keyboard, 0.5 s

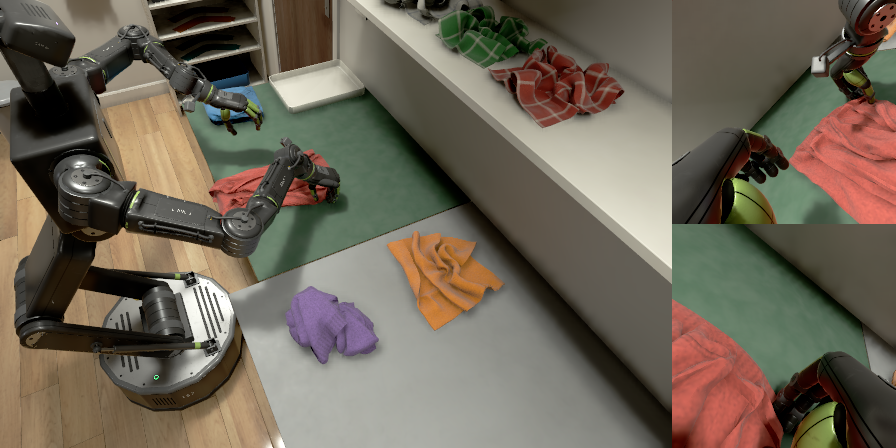R -28 986 967, 2 100 1, 93 -2 36, 24, tips 15 15 125, 21 60 126, 4 49 126, -12 47 122, -28 53 110. L -277 855 1122, 25 97 1, -97 25 -6, 62, tips 15 -8 125, 21 -85 125, 4 -86 125, -12 -85 122, -28 -88 109. Base. Camera 1803, 0 76 65, 100 0 0

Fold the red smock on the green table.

R> x24 thumb 2 29 -9 index -1 -18 -6 middle 1 -11 -4 L> x1
